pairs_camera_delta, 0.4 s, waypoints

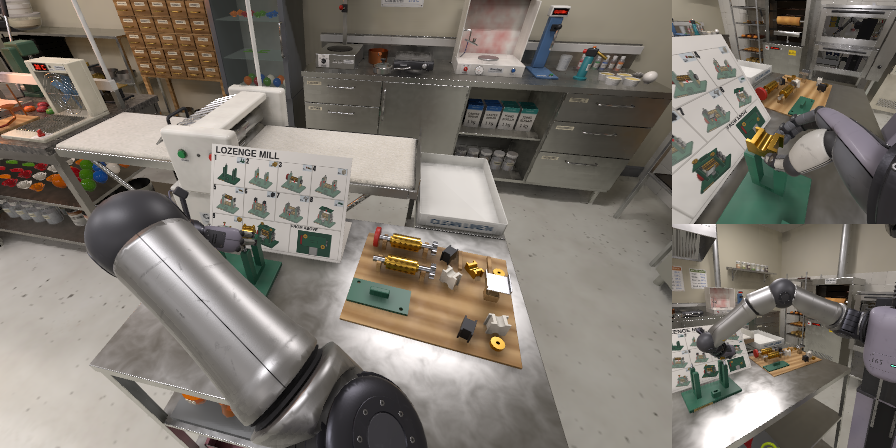R -220 32 722, 15 10 98, 97 16 -16, 22, tips 12 21 104, 19 56 106, 6 56 105, -8 36 47. Base. Head -78 40. Camera 662, 0 -76 -64

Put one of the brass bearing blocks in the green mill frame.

position x=+0 y=+18 z=+17 rotation rx=+0.9 ry=+0.1 rz=+0.2 grip=-15 thumb thumb_x=+2 thumb_y=+18 thumb_z=-5 index index_x=-1 index_y=-10 index_z=-3 middle middle_x=+0 middle_y=-6 middle_z=-2 ring ring_x=+0 ring_y=-1 ring_z=+1 | base forward=+0 left=+0 turn_left=+0.0
